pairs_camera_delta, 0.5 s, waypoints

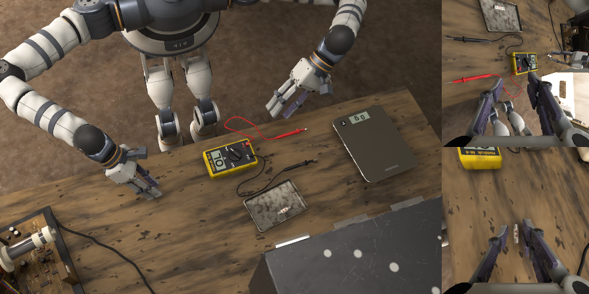R -184 109 1123, 53 55 65, 3 75 -66, 27. L 162 -99 1118, -54 69 47, -76 -17 -62, 47. Camera 1085, 1 -45 -89

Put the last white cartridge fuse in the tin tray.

R: position x=+1 y=+7 z=+8 rotation rx=-0.2 ry=+0.3 rz=-0.2 grip=-27 | L: position x=+0 y=+0 z=+0
